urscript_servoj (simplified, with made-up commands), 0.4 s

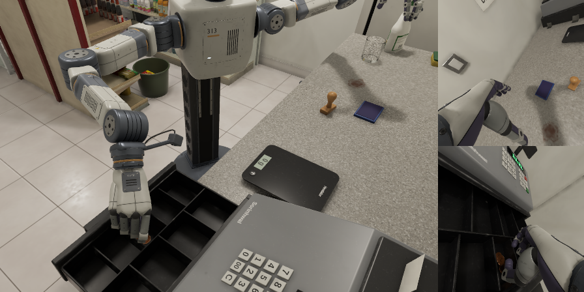R joints 96 55 -93 70 -116 51 -152, 734 -455 57, 18 -18 -97, 98 -8 20, 16, tips 17 25 106, 17 69 108, 7 44 73, -10 42 63, -22 40 58. L joints 3 98 45 99 99 -100 15, 398 483 294, 0 0 -100, -100 0 0, 96, tips 15 12 123, 21 -106 124, 4 -106 125, -13 -107 122, -28 -104 102. Torso joints 602. Base. Camera 1129 -456 626, -68 31 -67, 39 92 2
right: servoj([1.6671, 0.9551, -1.6214, 1.2205, -2.0302, 0.8958, -2.6600])
right: rq_move(212)
right: set_thumb([0.017, 0.025, 0.106])
right: set_index([0.017, 0.069, 0.108])
right: set_middle([0.007, 0.044, 0.073])
right: set_ring([-0.010, 0.042, 0.063])
right: set_little([-0.022, 0.040, 0.058])
left: servoj([0.0543, 1.7173, 0.7896, 1.7223, 1.7226, -1.7415, 0.2578])
left: rq_move(0)
left: set_thumb([0.015, 0.012, 0.123])
left: set_index([0.021, -0.106, 0.124])
left: set_middle([0.004, -0.106, 0.125])
left: set_ring([-0.013, -0.107, 0.122])
left: set_little([-0.028, -0.104, 0.102])
set_torso([0.602])
set_base([0.000, 0.000, 0.0000])

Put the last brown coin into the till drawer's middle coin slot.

right: servoj([1.7843, 0.9394, -1.6250, 1.1892, -1.9528, 0.9888, -2.7379])
right: set_index([0.017, 0.068, 0.108])
right: set_ring([-0.010, 0.041, 0.065])
right: set_little([-0.022, 0.039, 0.059])
left: servoj([0.0547, 1.7150, 0.7894, 1.7249, 1.7212, -1.7418, 0.2587])
set_torso([0.603])
set_base([0.000, 0.000, 0.0004])
